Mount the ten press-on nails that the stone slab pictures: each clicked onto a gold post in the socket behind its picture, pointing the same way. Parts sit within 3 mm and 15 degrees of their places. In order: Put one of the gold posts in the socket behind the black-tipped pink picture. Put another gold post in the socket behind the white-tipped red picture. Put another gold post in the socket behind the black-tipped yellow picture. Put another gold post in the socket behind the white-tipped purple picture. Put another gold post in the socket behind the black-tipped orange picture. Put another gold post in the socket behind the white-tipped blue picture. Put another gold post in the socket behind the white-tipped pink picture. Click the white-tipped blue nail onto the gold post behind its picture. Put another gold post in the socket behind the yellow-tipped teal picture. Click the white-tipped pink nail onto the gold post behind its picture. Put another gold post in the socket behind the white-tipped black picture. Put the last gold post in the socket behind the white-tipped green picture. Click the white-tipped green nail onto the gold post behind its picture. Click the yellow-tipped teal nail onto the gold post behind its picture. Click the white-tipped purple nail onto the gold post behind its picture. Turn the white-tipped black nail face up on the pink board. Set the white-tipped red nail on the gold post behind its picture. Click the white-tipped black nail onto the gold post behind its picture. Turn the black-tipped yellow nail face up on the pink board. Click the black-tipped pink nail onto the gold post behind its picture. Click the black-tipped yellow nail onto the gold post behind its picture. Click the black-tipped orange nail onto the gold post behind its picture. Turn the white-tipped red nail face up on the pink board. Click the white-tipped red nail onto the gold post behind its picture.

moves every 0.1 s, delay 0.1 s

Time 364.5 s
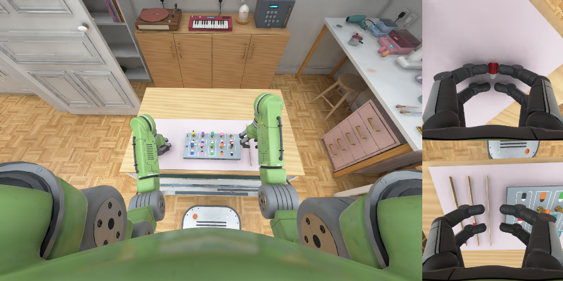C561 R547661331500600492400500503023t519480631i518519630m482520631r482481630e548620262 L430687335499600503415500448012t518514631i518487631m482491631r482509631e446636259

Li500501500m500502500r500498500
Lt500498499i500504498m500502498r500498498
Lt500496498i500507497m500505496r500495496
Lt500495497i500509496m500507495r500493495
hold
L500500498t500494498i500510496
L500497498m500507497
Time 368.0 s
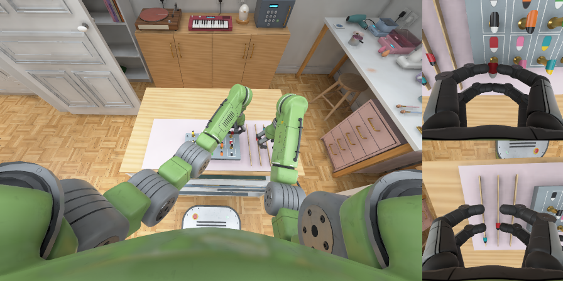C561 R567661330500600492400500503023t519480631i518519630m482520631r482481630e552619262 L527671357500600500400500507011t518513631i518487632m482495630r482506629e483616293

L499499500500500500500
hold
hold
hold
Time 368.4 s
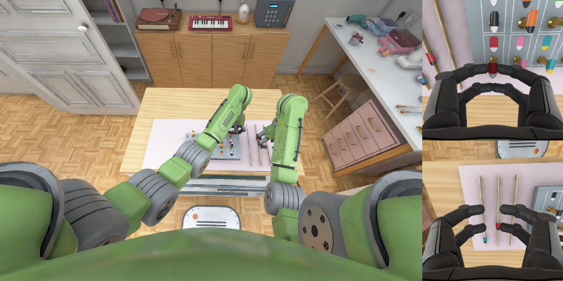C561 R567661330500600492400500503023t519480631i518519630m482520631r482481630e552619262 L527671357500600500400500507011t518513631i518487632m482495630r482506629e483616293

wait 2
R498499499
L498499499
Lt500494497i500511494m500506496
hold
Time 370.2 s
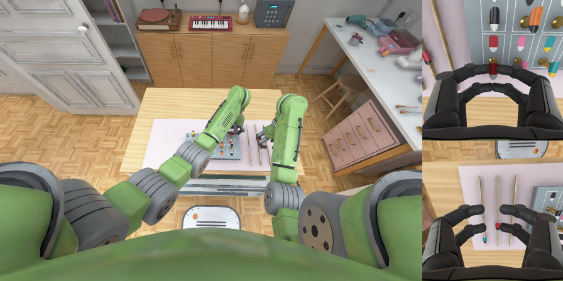C561 R567661330500600492400500503023t519480631i518519630m482520631r482481630e552619263 L527674358500600500400500504009t518513630i518488630m482494630r482506630e483616294

hold
L498509499498500501500
L498511499495500501500
L497513498495500500500
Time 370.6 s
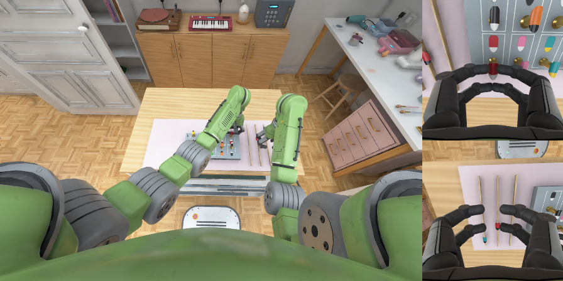C561 R567661330500600492400500503023t519480631i518519630m482520631r482481630e552619263 L527674358500600498400500504010t518513630i518488630m482494630r482506630e483616295

L497515498497500500500
hold
L498511497499500501500
hold
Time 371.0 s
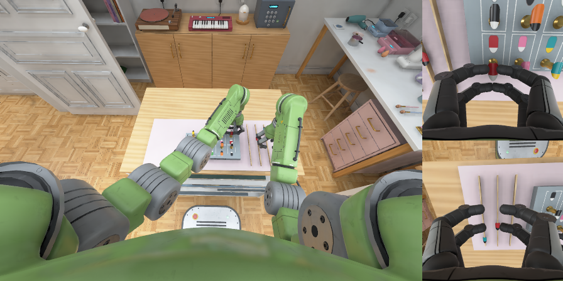C561 R567661331500600492400500503023t519480631i518519630m482520631r482481630e552619263 L527675358500600494400501503010t518513629i518487629m482494630r482506630e484613298

hold
L497512497495500501500
L497513496490500501500
L497514497488500501500i500508499
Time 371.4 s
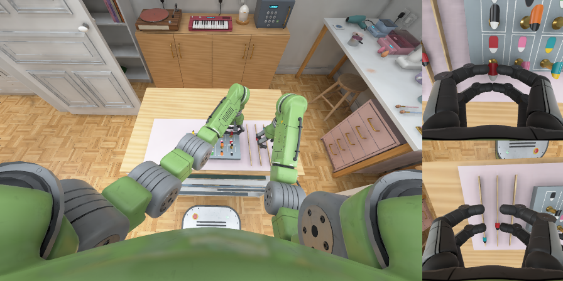C561 R567661331500600492400500503023t519480631i518519630m482520631r482481630e552619263 L527676358500599488400500503011t518513629i518487629m482494630r482506630e485610302

L497514498489500501500
L497512498493500501500
L497512497497500500500
hold
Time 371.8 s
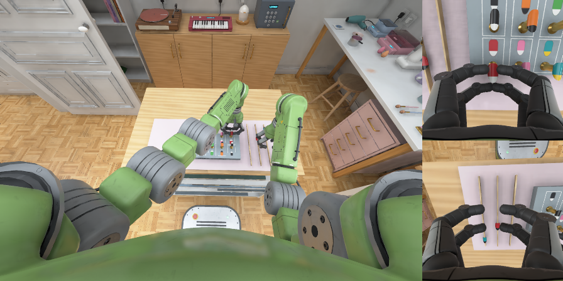C561 R567661331500600492400500503023t519480631i518519630m482520631r482481630e552619263 L527677358499597477400500503011t518513629i518487629m482494630r482506630e488602308

hold
L497507498505500501500
L497503498509500501500
L497501497508500500500
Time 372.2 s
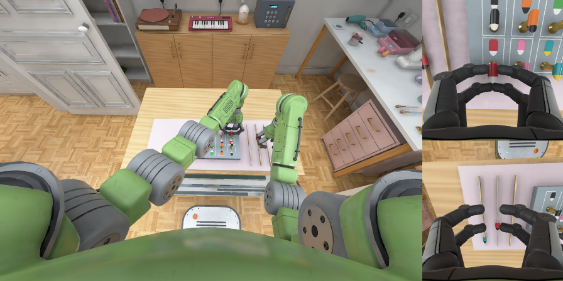C561 R567661331500600492400500503023t519480631i518519630m482520631r482481630e552619263 L526676358500599483400500503010t518513630i518487630m482494630r482506630e486607303

L498499497
L498498498
L498498498
hold
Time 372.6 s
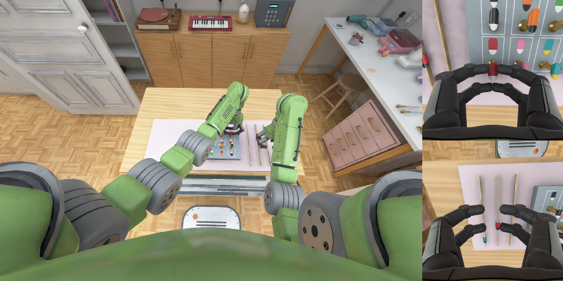C561 R567661330500600492400500503023t519480631i518519630m482520631r482481630e552619262 L526675357500599486400500503010t518513631i518487631m482494630r482506630e485610300

Li500508496
Lt500495496
hold
Lt500496497i500506497m500504498r500497498
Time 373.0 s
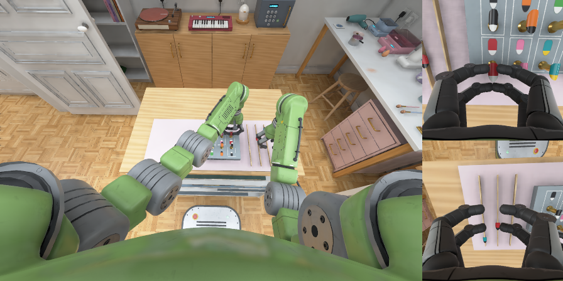C561 R567661330500600492400500503023t519480631i518519630m482520631r482481630e552619262 L526675357500599486400500503010t518513631i518487631m482494630r482506630e485610300

Lt500499499i500502499m500501499r500499499
Lt500501500i500499500m500499500r500501500
Li500498500m500499500r500501500
Lt500502500i500497500m500498500r500502500
Lt500503500i500497500m500498500r500502500
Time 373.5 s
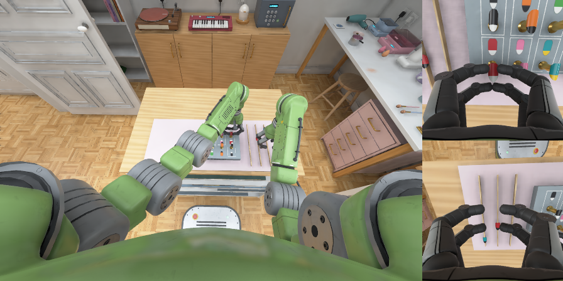C561 R567661330500600492400500503023t519480631i518519630m482520631r482481630e552619262 L526675357500599486400500503012t518514631i518486631m482493631r482507631e485610300

L499499499t500506500i500495500m500493500r500507500
Lt500507500i500493500m500488500r500512500
Lt500504500i500496500
Lt500501499
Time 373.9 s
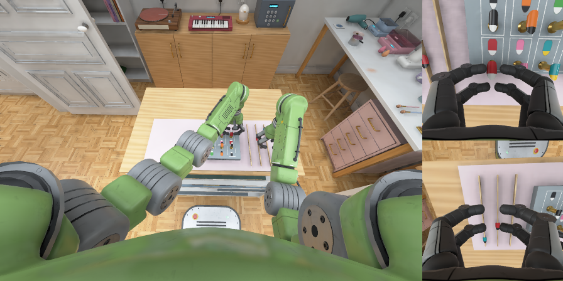C561 R567661330500600492400500503023t519480631i518519630m482520631r482481630e552619262 L526675357500599486400500503024t518521631i518480631m482484630r482515630e485610300

hold
hold
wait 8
L499497499
L499494499
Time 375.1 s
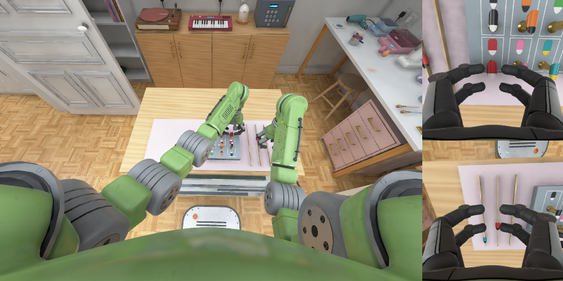C561 R567661330500600492400500503023t519480631i518519630m482520631r482481630e552619262 L526675357500599486400500503025t518521630i518480631m482480631r482520631e485610300

L499490499
L499486498
L499484499
L498486499t500496500i500503499m500503500r500497500
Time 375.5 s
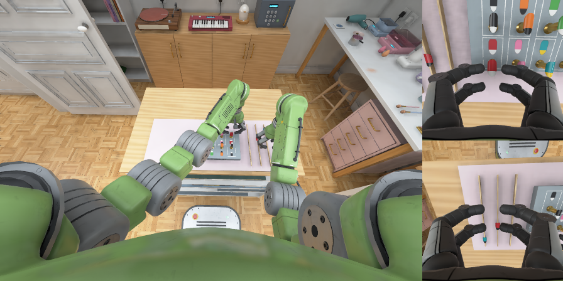C561 R567661330500600492400500503023t519480631i518519630m482520631r482481630e552619262 L526671357500599486400500503025t518521630i518480631m482480631r482520631e485609300

L499491499t500498499m500502499r500498499
L499496500501500500500t500496499i500506497m500505498r500495498
L500498502504500500500t500496500i500504500m500504500r500496500
L499499504506500500500t500497501i500504501m500504501r500496501
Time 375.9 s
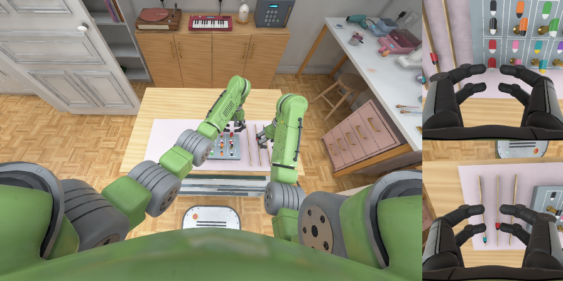C561 R567661330500600492400500503023t519480631i518519630m482520631r482481630e552619262 L526668357500599487400500503020t518518630i518483630m482482630r482518630e485608300

L499500504506499500500t500497501i500503501m500503501r500497501
L499500504505499500500t500497501i500504501m500504501r500496501
L500500503504500500500t500497500i500505500m500505500r500495500
L500500502503500500500t500496500i500505500m500505500r500495500
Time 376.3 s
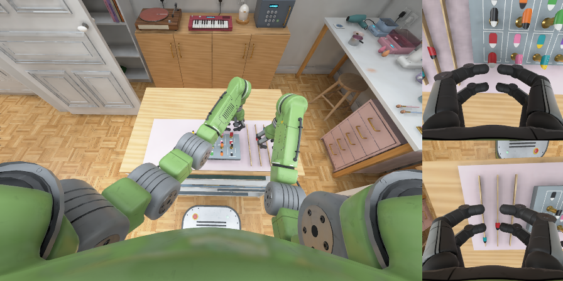C561 R567661330500600492400500503023t519480631i518519630m482520631r482481630e552619262 L526668359500600494400500502011t518514631i518487631m482487631r482513631e484611298

Lt500496500i500505500m500505500r500495500
L499499499t500496500i500505500m500505500r500495500
Lt500496500i500505500m500505500r500495500
Lt500496500
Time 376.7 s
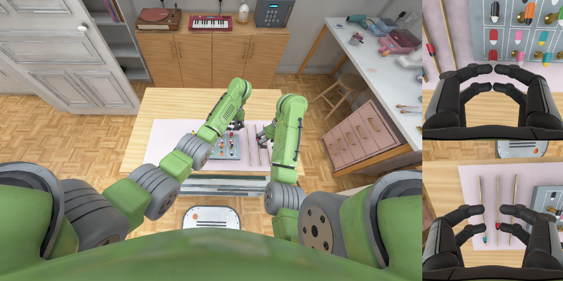C561 R567661330500600492400500503023t519480631i518519630m482520631r482481630e552619262 L526668360500600497400500502000t518509631i518493631m482493631r482507631e484611298

Lt500500499i500502499m500502499r500498499
Lt500498498i500505497m500505497r500495497
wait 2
L499505500
L499510500
